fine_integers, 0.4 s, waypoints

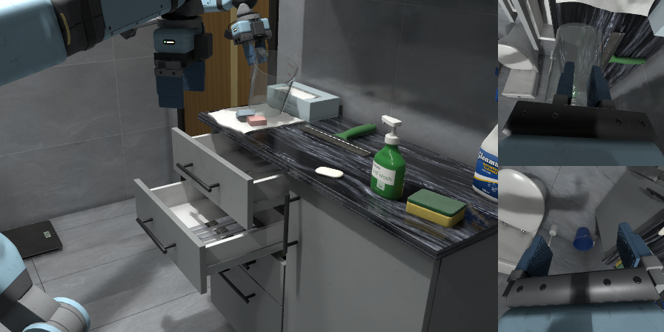R 585 80 1116, 0 0 -100, 0 100 0, 94. L 578 687 1048, 27 -24 -93, 74 67 4, 22. Camera 866 -672 1331, -20 89 -40, 97 22 1
58467,8020,111591,-20,-31413,3,9400,57816,68728,104783,11445,25395,-1534,2186

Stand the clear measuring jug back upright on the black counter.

58454,7999,111606,-20,-31416,2,9400,60638,64390,99931,9844,23181,-3132,0
